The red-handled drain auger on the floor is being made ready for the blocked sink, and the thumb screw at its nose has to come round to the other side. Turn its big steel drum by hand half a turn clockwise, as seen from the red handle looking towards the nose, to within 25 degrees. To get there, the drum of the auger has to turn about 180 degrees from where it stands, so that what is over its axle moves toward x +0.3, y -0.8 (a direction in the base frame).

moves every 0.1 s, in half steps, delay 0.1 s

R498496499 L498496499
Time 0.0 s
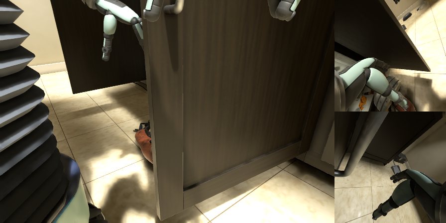C525 R509500295500600500598500481081t513490603i518589604m503590605e463469229 L479520358500600500402500519080t513510603i518411604m503411605e393445383

L505504518500498500500
L516514547498494499500
L525522570497492501500
L528524579497492501500
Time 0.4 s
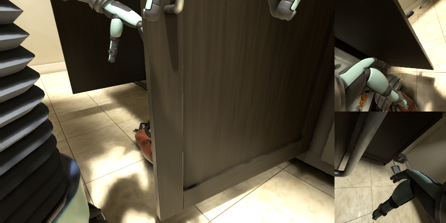C525 R509500295500600500598500481081t513490603i518589604m503590605e463469229 L482523367500600498401500516080t513510603i518411604m503411605e397444389

L529526582498492499500
L531528583498490499500
L532530582497490501500
L533530580498492499500
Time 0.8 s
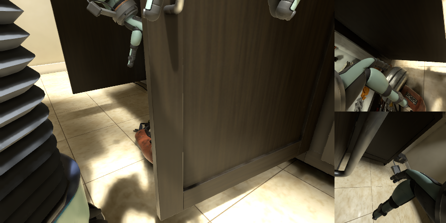C525 R509500295500600500598500481081t513490603i518589604m503590605e463469229 L489530386500600496400500509080t513510603i518411604m503411605e409443401

L531530579498492499500
L531532579497492501500
L534536578497492501500
L535538577498490499500
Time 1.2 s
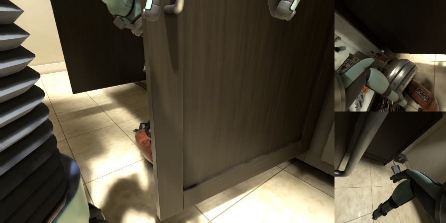C525 R509500295500600500598500481081t513490603i518589604m503590605e463469229 L497539403500600493400500503080t513510603i518411604m503411605e426440412

L536540572498490499500
L537544571497492501500
L540550566499492502500
L542556560500490500500
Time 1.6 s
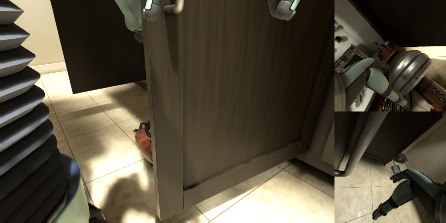C525 R509500295500600500598500481081t513490603i518589604m503590605e463469229 L506550419501600490400501496080t513510603i518411604m503411605e451441414

L539552538500490500500
L531542511499492502500
L515528496499494502500
L503512492
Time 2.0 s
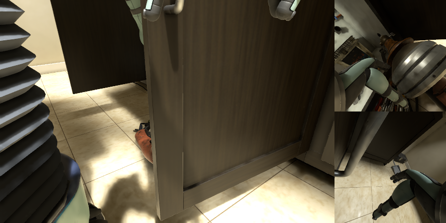C525 R509500295500600500598500481081t513490603i518589604m503590605e463469229 L514559424502599489401501490080t513510603i518411604m503411605e465453403

hold
hold
hold
hold
L497494498
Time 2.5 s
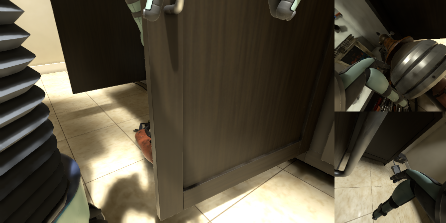C525 R509500295500600500598500481081t513490603i518589604m503590605e463469229 L513560424502599489401501490080t513510603i518411604m503411605e465453402

L495492497
L496492495
hold
L498494499
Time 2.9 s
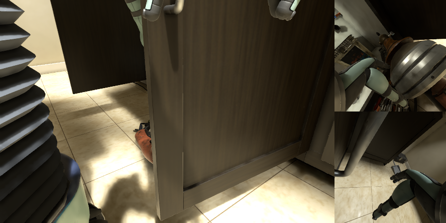C525 R509500295500600500598500481081t513490603i518589604m503590605e463469229 L513559424502599489401501490080t513510603i518411604m503411605e464452403

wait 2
L497508493
L497524486
L490526483
L478520485
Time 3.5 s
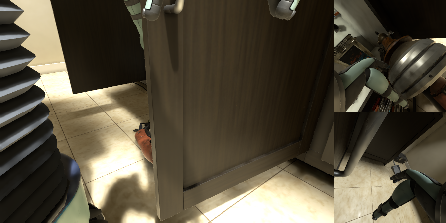C525 R509500295500600500598500481081t513490603i518589604m503590605e463469229 L512564422502599489401501490080t513510603i518411604m503411605e466458396

L472514491501502503500
L468514490501502503500m500504501
L463514487501498503500i501509504m500509503
L455510484499494504500i501514506m501514504
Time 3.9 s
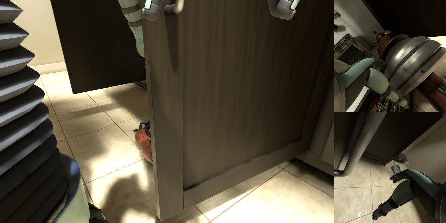C525 R509500295500600500598500481081t513490603i518589604m503590605e462469229 L510565421503599489401502490080t513510603i517401599m503400602e465461393

L447508481498494506500i501519509m501519505
L442508478500496507500i502524511m501523506
L440512474499496509500i502529512m502528507
L442514471497496508500i502531513m503531507
